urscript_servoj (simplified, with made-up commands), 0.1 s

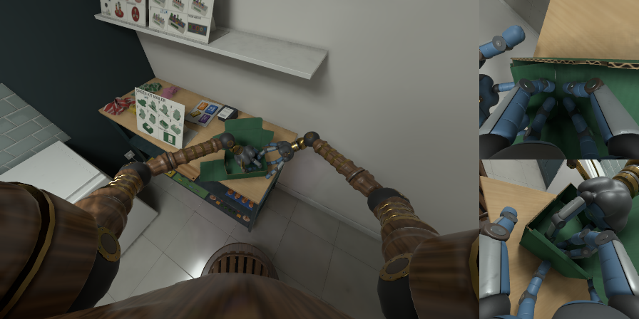R joints 50 51 -90 75 109 -70 1, 665 -95 68, -16 81 -57, 98 19 0, 195, tips 0 -113 178, 47 0 179, 0 113 178, -40 0 179. L joints 40 51 -97 91 70 -54 10, 654 -50 29, 7 -58 -81, -77 48 -41, 28, tips 0 23 178, 25 0 179, 0 -25 179, -25 0 179. Torso joints 506. Base. Head 5 55. Camera 108 5 859, 57 5 -82, 9 -100 0
right: servoj([0.8783, 0.8978, -1.5792, 1.3087, 1.9050, -1.2286, 0.0242])
right: rq_move(0)
right: set_thumb([0.000, -0.113, 0.178])
right: set_index([0.047, 0.000, 0.179])
right: set_middle([0.000, 0.113, 0.178])
right: set_ring([-0.040, 0.000, 0.179])
left: servoj([0.7037, 0.8920, -1.6930, 1.5955, 1.2292, -0.9453, 0.1805])
left: rq_move(218)
left: set_thumb([0.000, 0.023, 0.178])
left: set_index([0.025, 0.000, 0.179])
left: set_middle([0.000, -0.025, 0.179])
left: set_ring([-0.025, 0.000, 0.179])
set_torso([0.506])
set_base([0.000, 0.000, 0.0000])
set_head([0.0856, 0.9592])

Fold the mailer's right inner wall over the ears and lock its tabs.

right: servoj([0.8772, 0.9014, -1.5819, 1.3106, 1.9010, -1.2275, 0.0331])
left: servoj([0.6989, 0.8862, -1.6966, 1.5837, 1.2275, -0.9400, 0.1727])
left: rq_move(191)
left: set_thumb([0.000, 0.039, 0.184])
left: set_middle([0.002, -0.030, 0.181])
left: set_ring([-0.032, 0.000, 0.182])
set_base([0.000, 0.000, -0.0004])
